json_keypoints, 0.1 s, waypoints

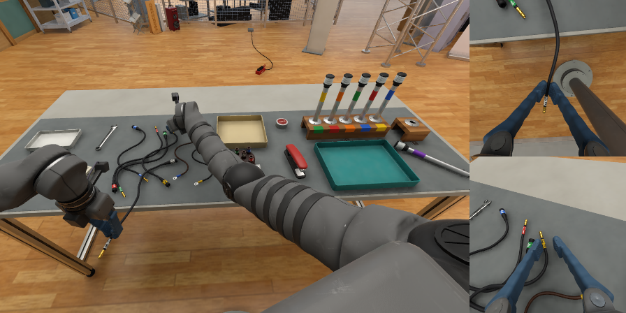R 857 -73 33, 71 17 -69, 23 -97 0, 24. L 443 174 66, 0 0 -100, -56 -83 0, 5. Camera 94 -32 605, 63 -27 -72, -39 -92 0
{"right": {"points": [772.2, -92.7, 115.5, 852.1, -51.2, 33.2, 862.2, -94.1, 33.1]}, "left": {"points": [442.6, 174.2, 185.6, 435.8, 163.5, 65.6, 449.9, 184.4, 65.5]}}

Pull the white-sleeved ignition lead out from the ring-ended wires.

{"right": {"points": [760.0, -117.9, 191.9, 835.2, -83.1, 102.3, 841.5, -126.6, 101.5]}, "left": {"points": [449.2, 171.1, 230.1, 451.2, 148.5, 111.9, 463.3, 164.4, 110.7]}}
